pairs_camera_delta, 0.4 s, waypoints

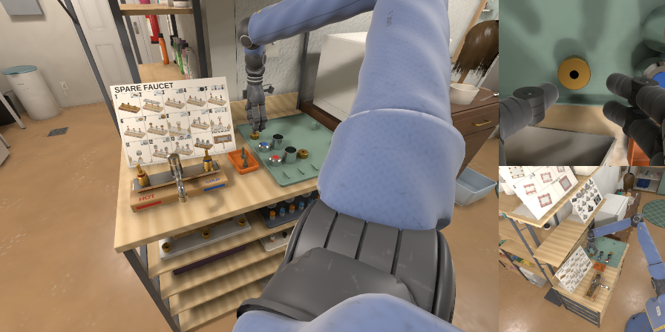R 21 -180 959, 0 80 61, 37 56 -74, 45, tips 0 -35 177, 15 33 178, -15 33 178. Base. Head -56 37. Camera 520, 0 -79 -61

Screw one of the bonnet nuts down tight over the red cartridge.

position x=+2 y=+6 z=+20 rotation rx=+0.4 ry=+0.0 rz=+0.1 grip=+1 thumb thumb_x=+0 thumb_y=+0 thumb_z=+0 index index_x=+0 index_y=+0 index_z=+0 middle middle_x=+0 middle_y=+0 middle_z=+0
